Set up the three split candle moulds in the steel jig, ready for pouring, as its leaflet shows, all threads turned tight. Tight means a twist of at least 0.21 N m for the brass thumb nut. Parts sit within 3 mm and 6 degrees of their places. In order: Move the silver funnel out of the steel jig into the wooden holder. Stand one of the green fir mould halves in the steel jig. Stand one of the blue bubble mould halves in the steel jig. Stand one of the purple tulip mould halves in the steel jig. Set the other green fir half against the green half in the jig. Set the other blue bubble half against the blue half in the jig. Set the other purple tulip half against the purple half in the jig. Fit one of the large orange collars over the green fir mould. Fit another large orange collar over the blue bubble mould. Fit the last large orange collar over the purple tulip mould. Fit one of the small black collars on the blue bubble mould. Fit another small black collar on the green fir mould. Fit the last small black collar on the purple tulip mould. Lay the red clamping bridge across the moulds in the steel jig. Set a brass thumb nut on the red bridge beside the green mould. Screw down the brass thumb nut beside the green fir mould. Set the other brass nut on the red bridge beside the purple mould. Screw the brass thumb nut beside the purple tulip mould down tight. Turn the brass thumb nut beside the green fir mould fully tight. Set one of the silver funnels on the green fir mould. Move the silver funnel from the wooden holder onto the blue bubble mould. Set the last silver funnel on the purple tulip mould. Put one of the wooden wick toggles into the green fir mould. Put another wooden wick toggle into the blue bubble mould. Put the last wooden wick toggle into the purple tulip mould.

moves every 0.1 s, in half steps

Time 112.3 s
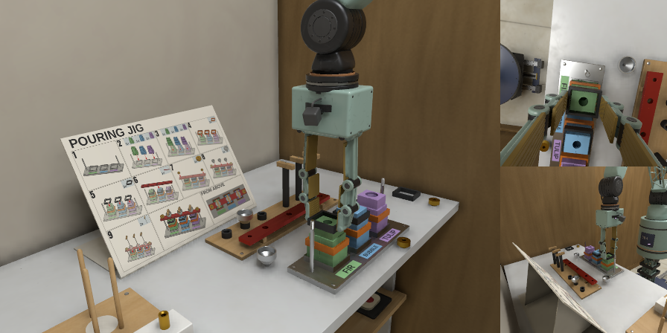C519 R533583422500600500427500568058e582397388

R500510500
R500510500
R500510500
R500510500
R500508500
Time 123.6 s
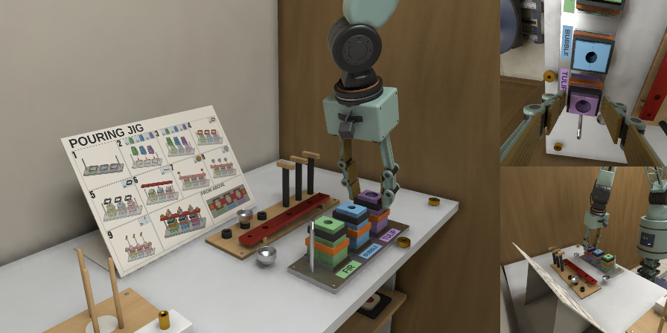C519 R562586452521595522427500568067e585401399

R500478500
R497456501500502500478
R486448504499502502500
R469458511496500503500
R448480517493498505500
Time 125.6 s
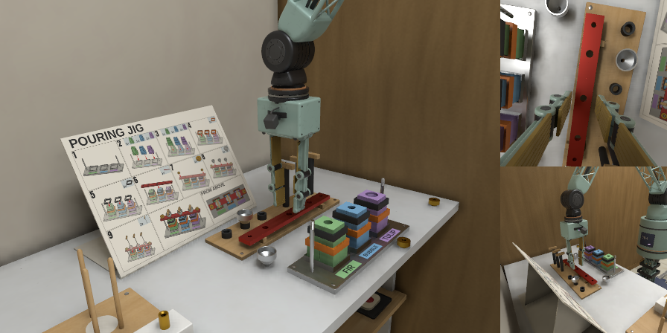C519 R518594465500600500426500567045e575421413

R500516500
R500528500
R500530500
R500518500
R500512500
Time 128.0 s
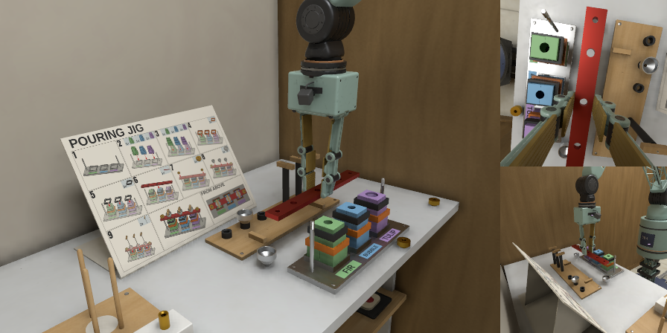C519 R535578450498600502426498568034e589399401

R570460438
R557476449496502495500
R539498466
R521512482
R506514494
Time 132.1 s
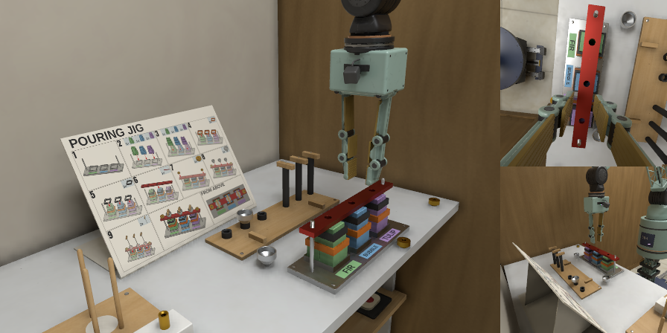C519 R555568443501600502428499570038e602387394

R592490570505508491500
R601514579506512489500
R603524578508514486500
R604530581510514485500
R602532580513514484500
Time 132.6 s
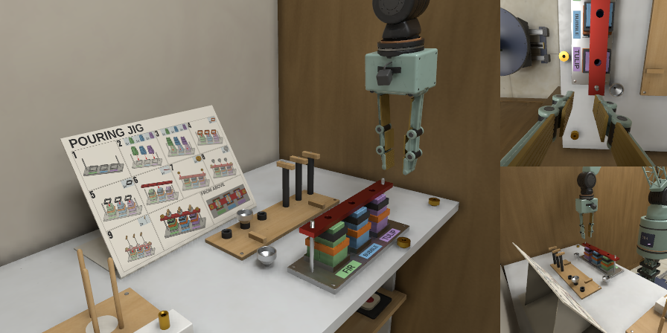C519 R582572464509599506437502578038e612389405

R603530578513514484500
R601534577512514486500
R600542576512512486500
R594554574511510488500
R576572561510508490500
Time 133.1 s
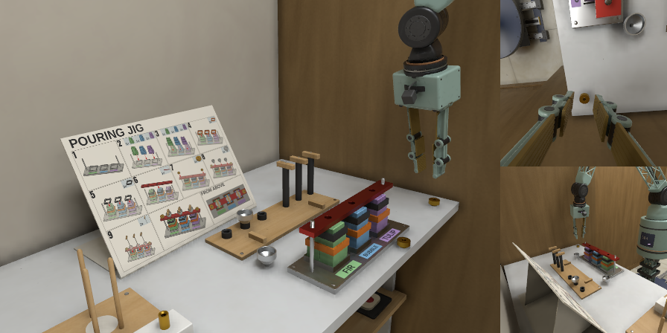C519 R608583484519598511446501584038e619397421

R555582546508504493500
R531574526
R514554512
R502528501
R498510499
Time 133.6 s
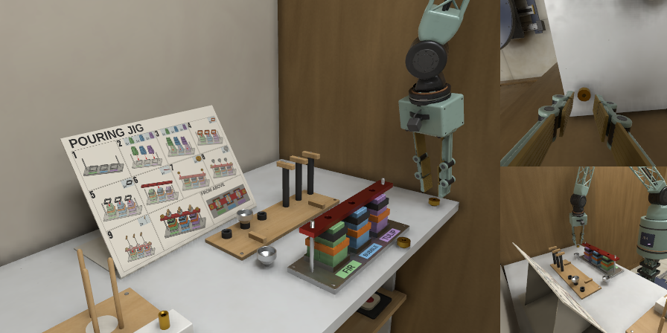C519 R614598488522597513447500585038e619408433

R500500500503500499500
hold
hold
R498520499
R500538500
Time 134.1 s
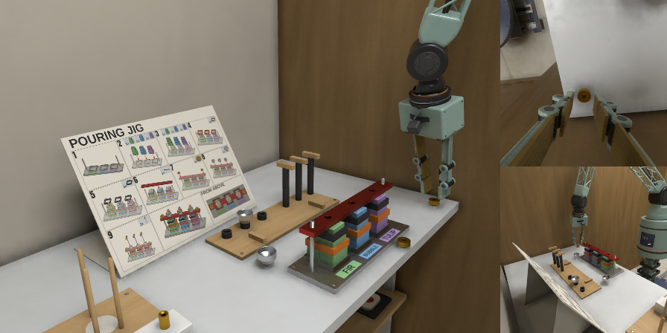C519 R614600488522597514448500585038e618409434

R499538502
R499524502
R498514499
R500508500
R500502500
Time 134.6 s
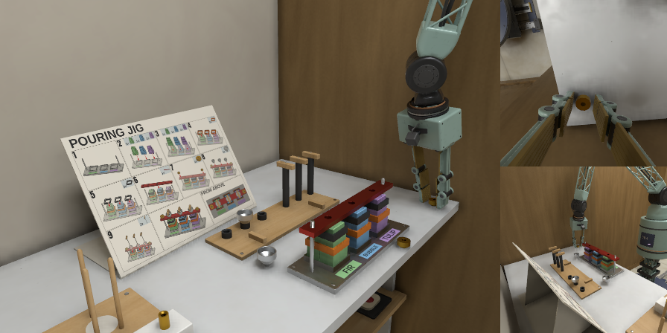C519 R614605488522597514447500585038e616414437

hold
hold
R500500500500500500478
hold
hold
hold
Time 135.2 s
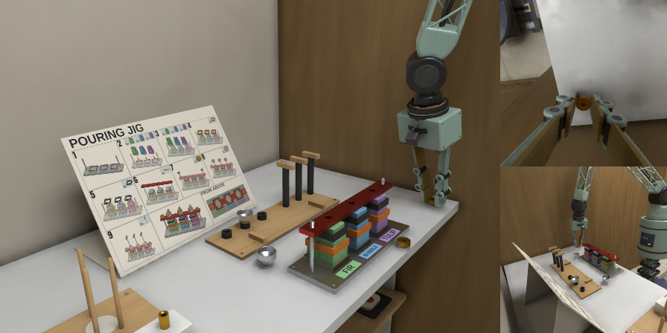C519 R614605489522597514447500585027e616414438

hold
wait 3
R499472497
R496440495500498500500
R485410485500496500500
R472400476498494499500
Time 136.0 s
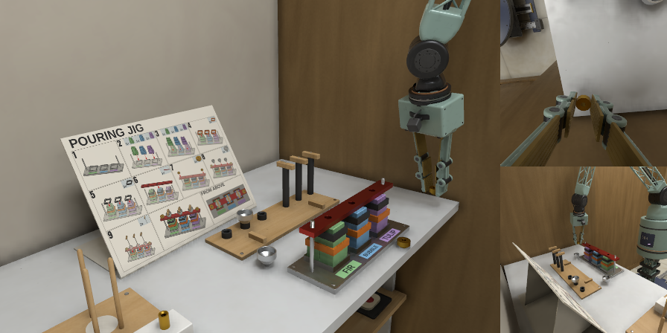C519 R613594487521597515446499584026e618406430

R456402460496492498500
R440414447496488500500
R426436435496480500500
R416452428496474503500
R410470422496470503500
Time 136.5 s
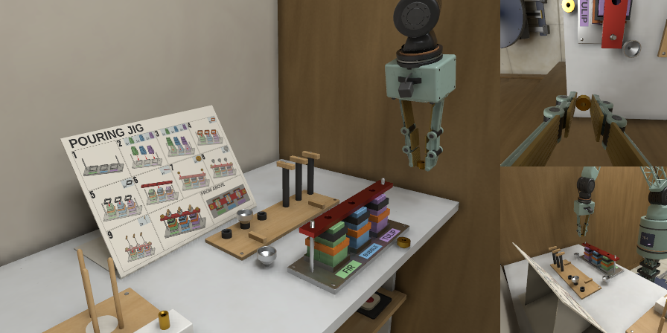C519 R596573473519597517434499575026e615390409

R408482418495466502500
R406492418495464502500
R406496418494462503500
R406498418495460504500
R406498418495460504500
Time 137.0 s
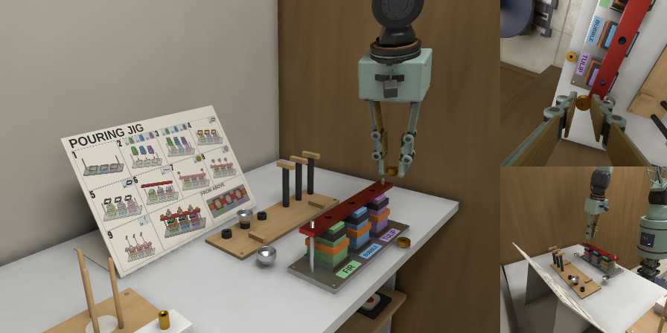C519 R571570451512597521413500549026e603386392

R407498416498460504500
R406498418498460504500
R404500417499462502500
R406500418499466502500
R406500418499470502500
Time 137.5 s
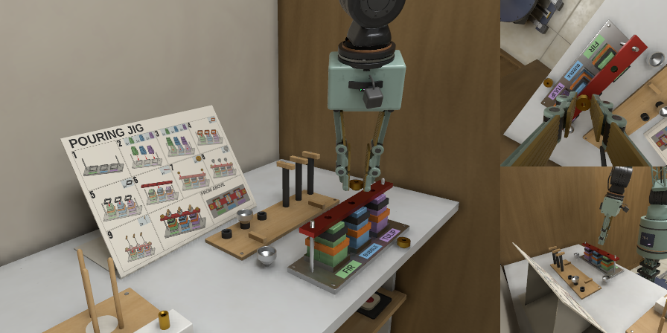C519 R546569430504597525401500516026e592385376

R408498418499472502500
R414504424499476502500
R424512434499482502500
R449524456496488503500
R473530474496494503500
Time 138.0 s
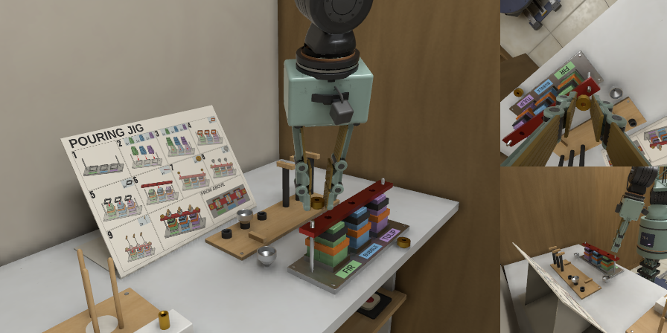C519 R526571412501596527400501498026e581388365

R489522492
hold
hold
hold
hold
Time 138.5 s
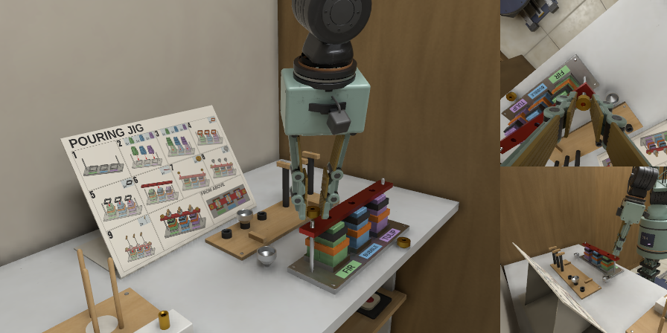C519 R525573411499597526400500497026e580390365

R501504498
R499508497
R499510497
R500510500
R500510500
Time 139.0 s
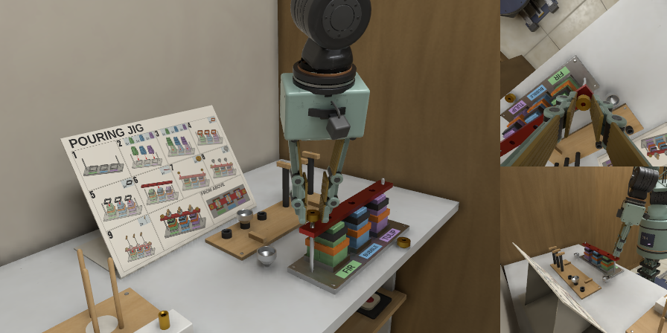C519 R525575410499597526400500497026e578391366

R500510500
R500510500
R500508500
hold
R500500500
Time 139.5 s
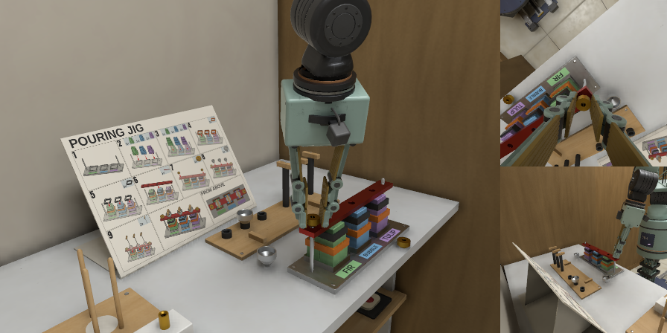C519 R525577410499597526400500497026e577392366

hold
hold
hold
hold
hold
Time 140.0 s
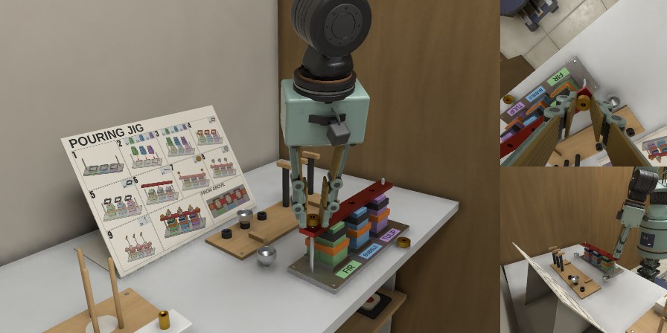C519 R525577410499597526400500497026e577392366

R500500500500500500510
hold
hold
hold
R500500500500498500500
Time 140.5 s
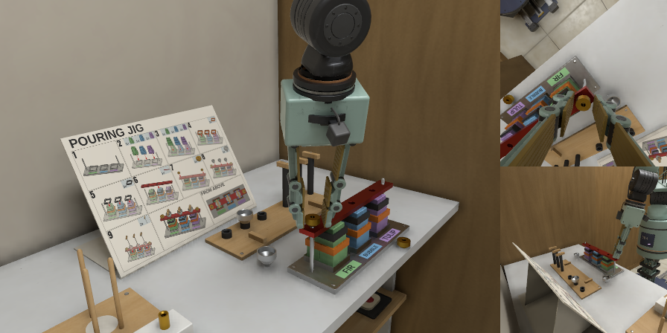C519 R525577410499597526400500497036e577392366

R500500500495490497500
R501500503487480495500
R500500504482476495500
R499500506481476497500
R498500504484478496500
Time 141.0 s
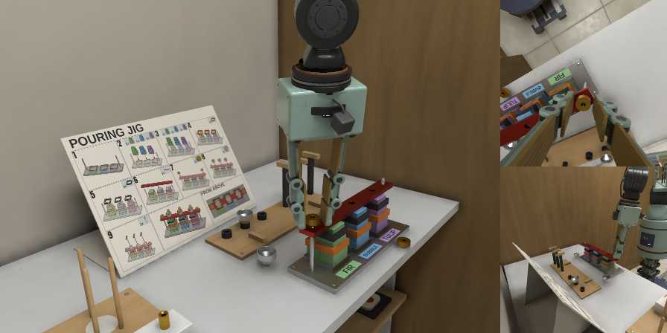C519 R525577411499599515402502480036e579392371

R500500504484474496500
R499500502483466498500
R500502504485460499500
R500502504485456499500
R499502502491448500500
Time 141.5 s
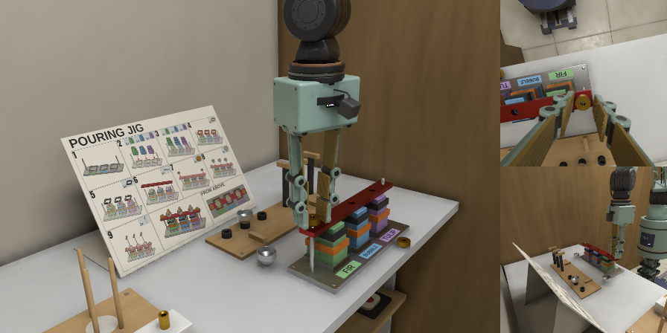C519 R524577412500600502414501450036e580394378

R501502503496442500479
R500500500500460500500
hold
hold
R500500500500500500500
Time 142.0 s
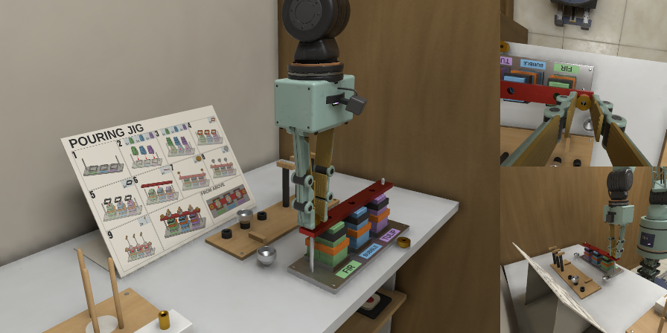C519 R525578412500600500431500428026e580394379

hold
R500500500500506500500
R500500500500534500500
R500500500500566500500
R500500500500580500500
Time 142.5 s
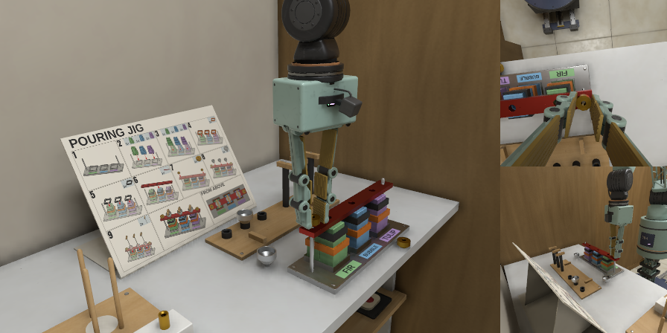C519 R525578412500600500411500454026e580395379

R500500500500582500500
R498500499500582500500
R498500499500582500500
R498500499500582500500
R500500500500582500500
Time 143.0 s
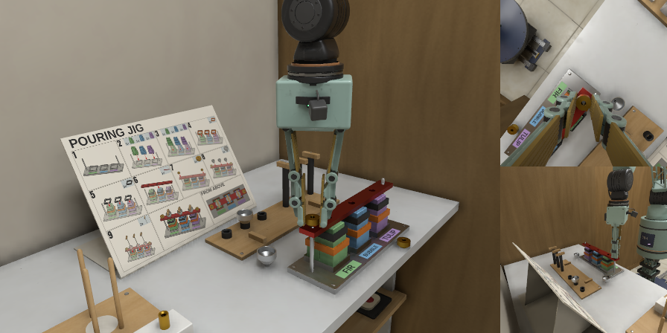C519 R525578412500600500404500529026e580395379

R500500500500580500500
R498500499500582500500
R498500499500582500500
R498500499499582502500
R500500500499582502500
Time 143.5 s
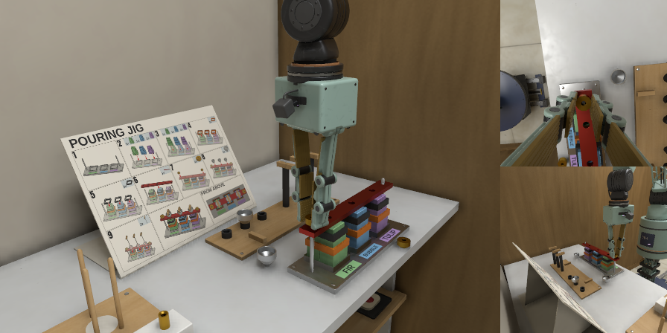C519 R525578412500600500451500587026e580395379

R500500500500580500500
R498500499500582500500
R498500499500582500500
R500500500500582500500
R500500500500582500500
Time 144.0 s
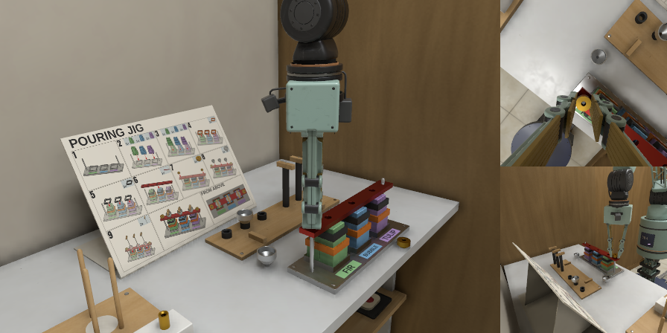C519 R524578412500600500526499597025e580395379

R500500500499582502500
R500500500500582500500
R500500500500582500500
R500500500499580502500
R500500500499580502500
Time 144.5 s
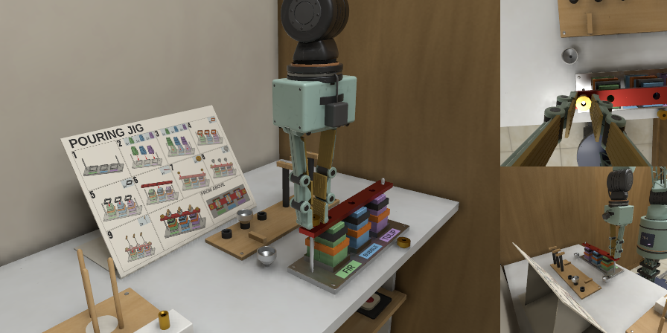C519 R524578412500600500585500552025e580395379

R500500500500582500500
R500500500500584500500
R498500499499582502500
R498500499499582502500
R498500499500582500500
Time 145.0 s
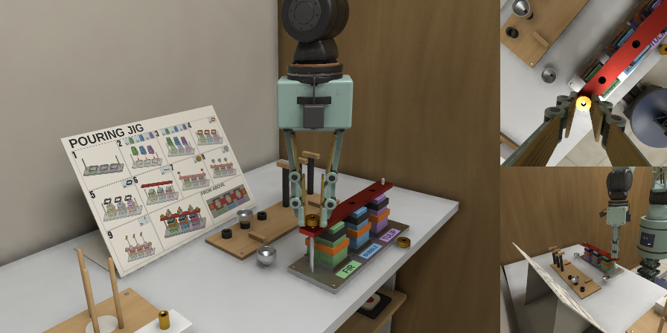C519 R525578412500600500597500477025e580395380

R498500499500582500500
R498500499500582500500
R498500499500580500500
R498500499502580501500
R498500499501582503500
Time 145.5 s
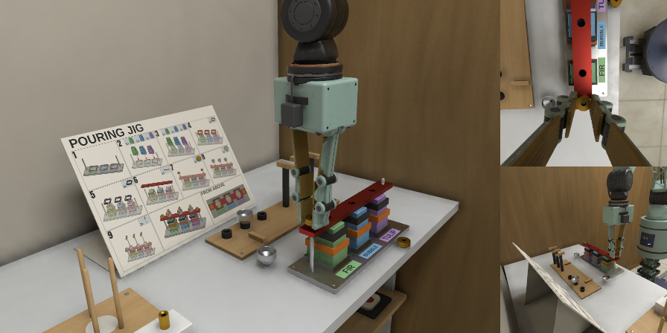C519 R525578412501600500554500416025e580395379

R498500499499582502500
R498500499500582500500
R498500499500582500500
R498500499499582502500
R498500499501572503500
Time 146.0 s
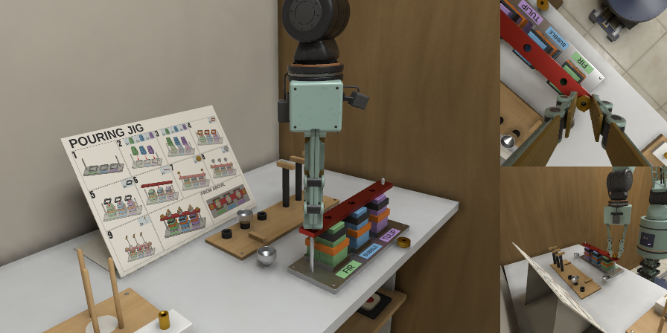C519 R525578412500600500481500402025e580395380

R497500501500542500500
hold
hold
R500500500500500500500
hold
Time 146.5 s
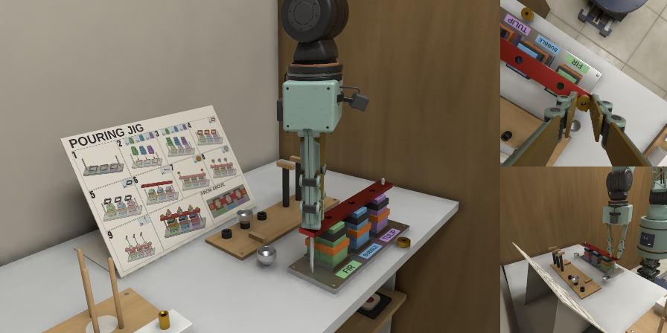C519 R525578412501600499469499405025e580395380

hold
hold
hold
R500500500500500500511
hold
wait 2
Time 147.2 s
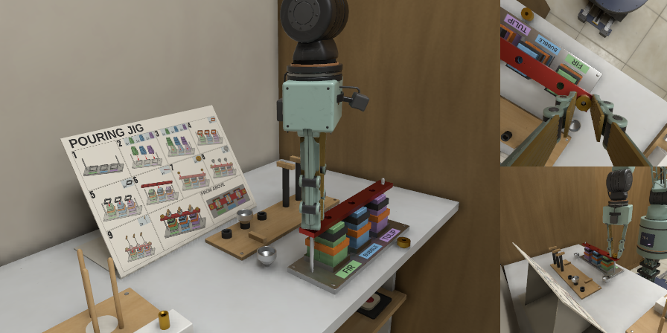C519 R525578412501600499469500405034e580395380

hold
hold
R500500500502480501500
R498500499502446501500
R498500499502424501500
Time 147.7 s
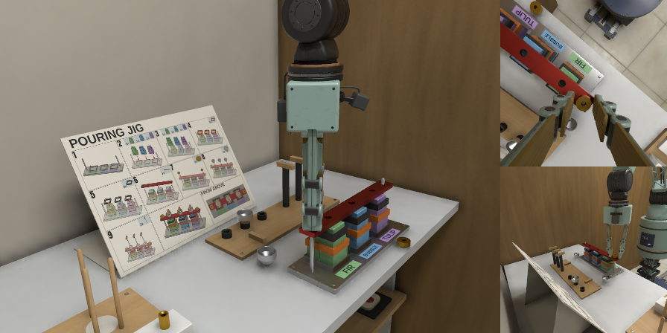C519 R525578412500600500487500401036e580395379

R499500502500418500500
R500500500500418500500
R500500500500418500500
R500500500500418500500
R499500502498420499500
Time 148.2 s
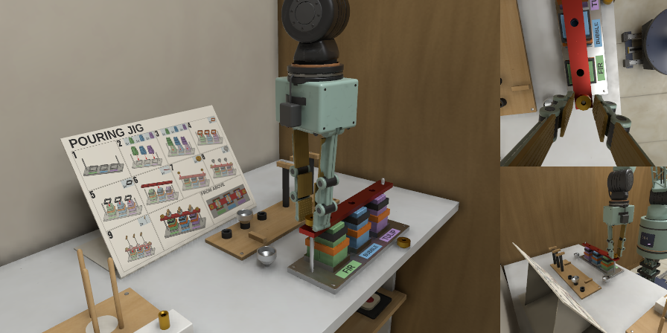C519 R524578412500600500560500420036e580395379

R500500500498420499500
R500500500500418500500
R500500500500418500500
R500500500500418500500
R500500500500418500500
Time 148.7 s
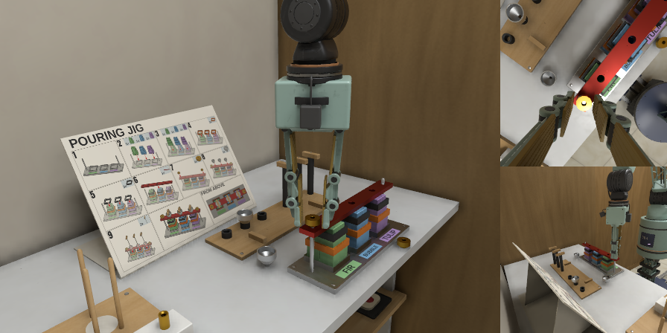C519 R524578412500600500599500484036e580395379

R500498500500420500500
R500500500500418500500
R500500500500418500500
R500500500500418500500
R500500500500418500500
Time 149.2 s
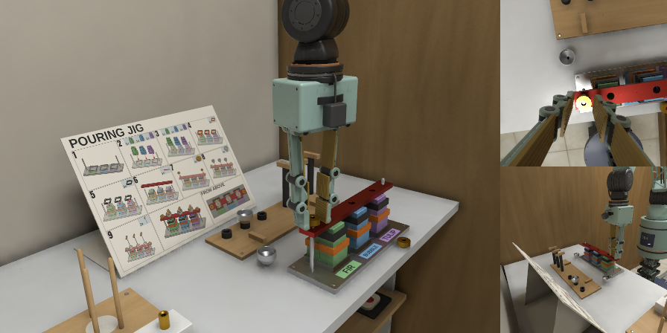C519 R524578412500600500582500558036e580395379

R500500500500420500500
R500500500500420500500
R500500500500418500500
R500500500500418500500
R500500500500418500500
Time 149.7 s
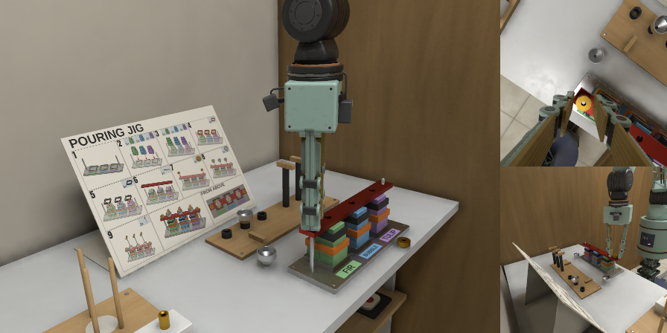C519 R524578412500600500519500598036e580395379

R500500500500418500500
R500500500500420500500
R500500500500420500500
R500500500500418500500
R500500500500418500500
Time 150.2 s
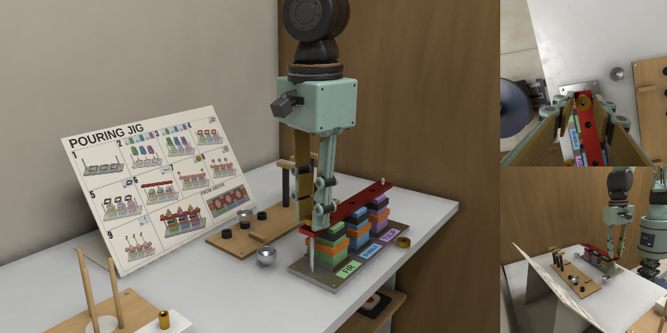C519 R524578412500600500445500584036e580395379

R500500500500418500500
R500500500500418500500
R500500500500420500500
R500500500500418500500
R500500500500418500500
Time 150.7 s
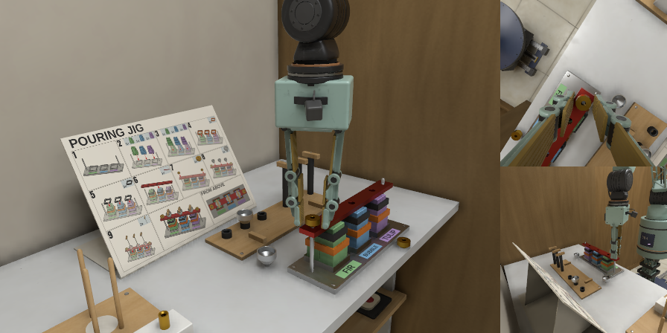C519 R525578412500600500402500522036e580395379

R500500500500420500500
R500500500500420500500
R500500500500418500500
R500500500500418500500
R500500500500418500479
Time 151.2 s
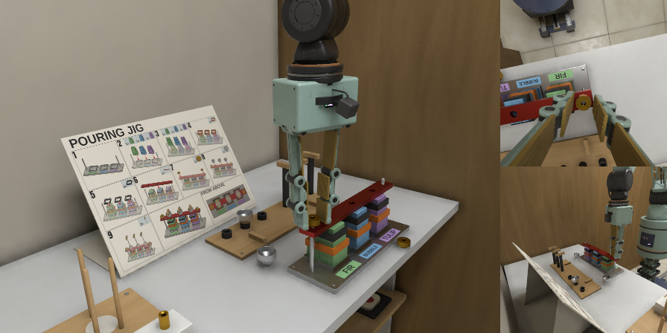C519 R525578412500600500415500448036e580395379

R500500500500444500500
R500500500500476500500
hold
hold
R500500500500526500500
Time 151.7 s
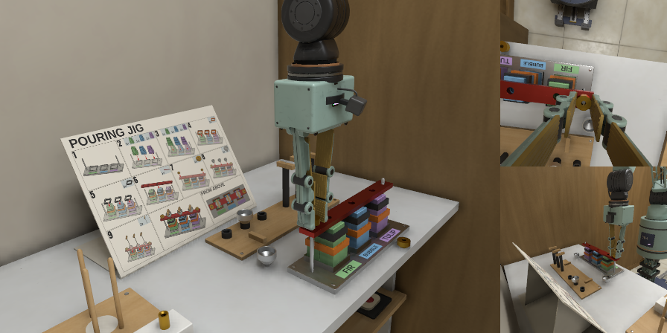C519 R525578412500600500431500428027e580395379

R500500500500558500500
R500500500500578500500
R500500500500582500500
R500500500500582500500
R500500500500582500500
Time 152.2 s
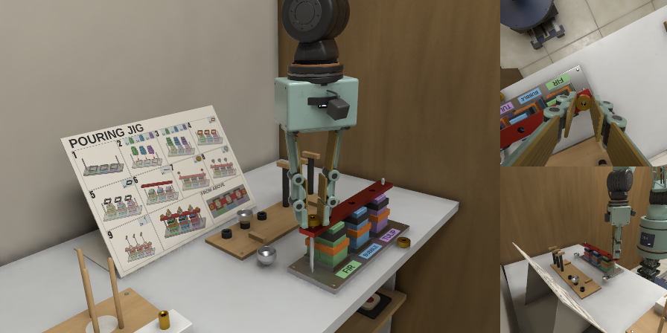C519 R525578412500600500401500486027e580395379

R500500500500582500500
R500500500500580500500
R500500500500580500500
R500500500500582500500
R498500499500582500500
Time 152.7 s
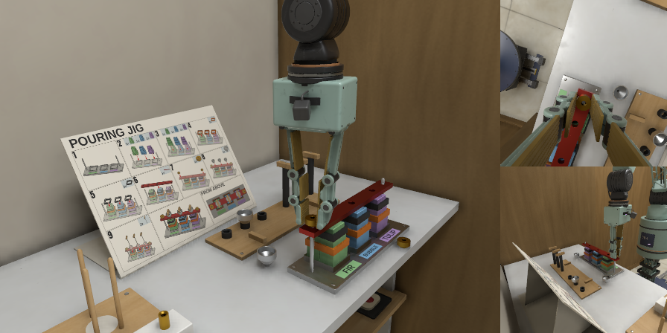C519 R525578412500600500419500559027e580395380

R498500499500582500500
R500500500500582500500
R500500500500582500500
R500500500500582500500
R498500499500582500500
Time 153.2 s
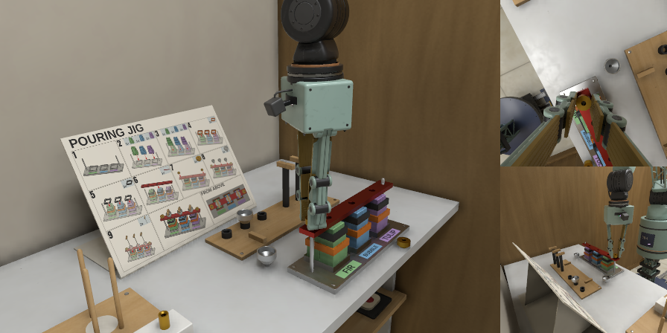C519 R525578412500600500483500599027e580395379

R500500500500582500500
R500500500500582500500
R500500500500582500500
R500500500500582500500
R500500500500582500500
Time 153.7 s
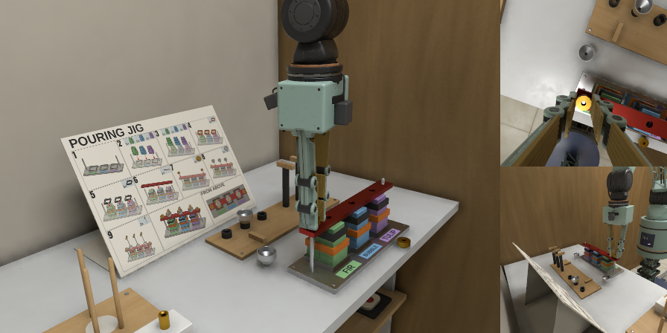C519 R525578412500600500556500583027e580395380

R500500500500582500500
R500500500500582500500
R500500500502582501500
R500500500500582500500
R498500499500582500500
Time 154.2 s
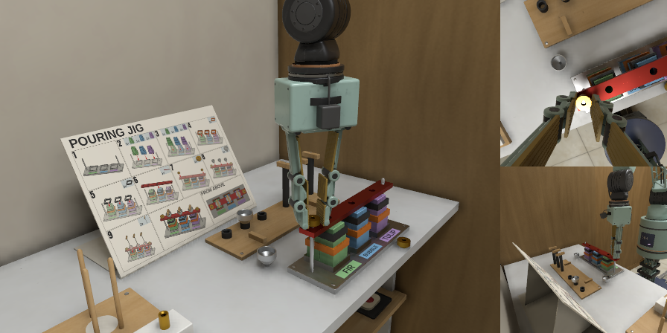C519 R525578412500600500598500520027e580395379

R500500500498582499500
R500500500500582500500
R500500500500580500500
R500500500500580500500
R500500500500582500500
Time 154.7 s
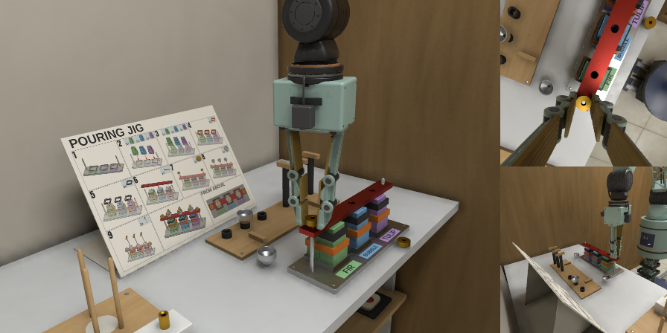C519 R525578412500600500584500446027e580395380

R500500500500582500500
R500500500500582500500
R500500500500582500500
R500500500500582500500
R500500500500582500500
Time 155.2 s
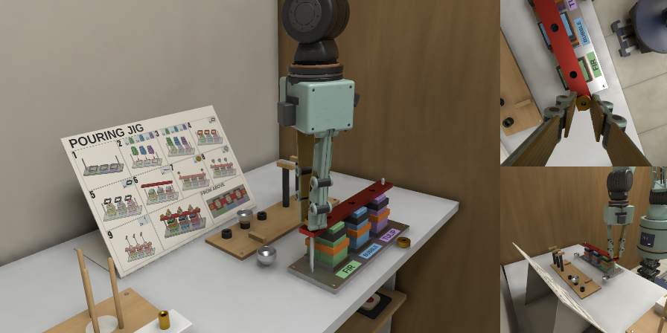C519 R525578412500600500523500403027e580395379

R500500500500582500500
R500500500500578500500
R500500500500552500500
hold
hold
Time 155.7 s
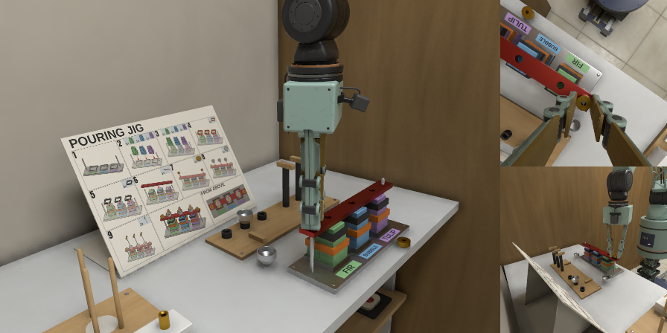C519 R525578412500600500470500405027e580395380

R500500500500500500500
hold
R500500500500500500510
R500500500500500500509
hold
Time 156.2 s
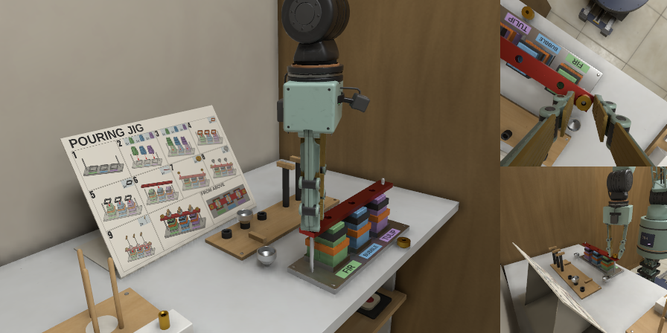C519 R525578412500600500470500405036e580395380

hold
R500500500500496500500
R500500500500468500500
R500500500500438500500
R500500500500422500500
